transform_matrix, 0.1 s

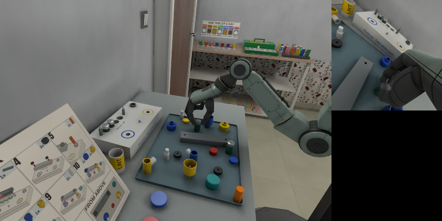R 524 -146 856, 0 0 -100, 99 -10 0, 18, tips 19 36 149, 31 72 150, 8 74 150, -14 48 75. Base. Camera 581 572 1291, 10 -87 -49, -99 -13 4
matrix: 0.101 0.995 0.002 0.524 0.995 -0.101 0.000 -0.146 0.000 0.002 -1.000 0.856; gripper: 0.018; thumb: 0.019 0.036 0.149; index: 0.031 0.072 0.150; middle: 0.008 0.074 0.150; ring: -0.014 0.048 0.075
base: 0.000 0.000 0.000

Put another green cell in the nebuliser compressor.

matrix: 0.101 0.995 0.003 0.525 0.995 -0.101 -0.001 -0.146 -0.001 0.003 -1.000 0.870; gripper: 0.004; thumb: 0.020 0.044 0.147; index: 0.030 0.066 0.148; middle: 0.008 0.071 0.149; ring: -0.014 0.049 0.072
